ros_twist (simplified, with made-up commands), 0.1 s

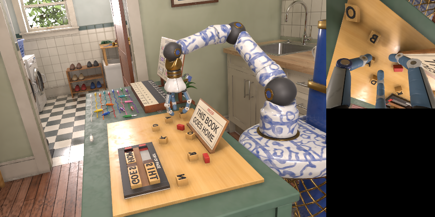R 408 -174 71, 0 -4 -100, -5 100 -4, 46, tips 0 -31 146, 26 15 147, -27 16 147. Base. Camera 645 862 480, -16 -92 -35, -97 21 -11

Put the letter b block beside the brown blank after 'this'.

twist: {linear: {x: -0.095, y: -0.166, z: -0.020}, angular: {x: 0.00, y: 0.00, z: 0.00}}
gripper: {position: 0.046}
thumb: {thumb_x: 0.000, thumb_y: 0.000, thumb_z: 0.000}
index: {index_x: 0.000, index_y: 0.000, index_z: 0.000}
middle: {middle_x: 0.000, middle_y: 0.000, middle_z: 0.000}
cmd_vel: {linear: {x: 0.000, y: 0.000}, angular: {z: 0.00}}
